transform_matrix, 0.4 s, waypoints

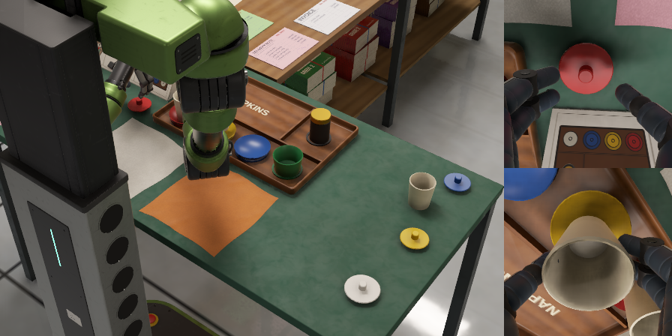R 482 111 863, 1 0 -100, -81 59 -1, 53, tips 0 -36 145, 12 34 147, -12 35 147. L 437 382 852, 0 -1 -100, 5 100 -1, 50, tips 0 34 146, 12 -33 147, -12 -33 147. Base. Camera -771 -979 2168, 58 45 -67, 61 -79 -1
right matrix: -0.592 -0.806 0.006 0.482 -0.806 0.592 -0.005 0.111 0.000 -0.008 -1.000 0.863; gripper: 0.053; thumb: 0.000 -0.036 0.145; index: 0.012 0.034 0.147; middle: -0.012 0.035 0.147
left matrix: -0.999 0.053 -0.001 0.437 0.053 0.999 -0.009 0.382 0.000 -0.009 -1.000 0.852; gripper: 0.050; thumb: 0.000 0.034 0.146; index: 0.012 -0.033 0.147; middle: -0.012 -0.033 0.147
base: 0.000 0.000 0.000

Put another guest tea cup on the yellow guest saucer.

right matrix: -0.584 -0.811 0.000 0.479 -0.811 0.584 0.001 0.110 -0.001 0.001 -1.000 0.853; gripper: 0.039; thumb: 0.000 -0.024 0.143; index: 0.012 0.026 0.145; middle: -0.012 0.025 0.146
left index: 0.012 -0.033 0.146; middle: -0.012 -0.033 0.146
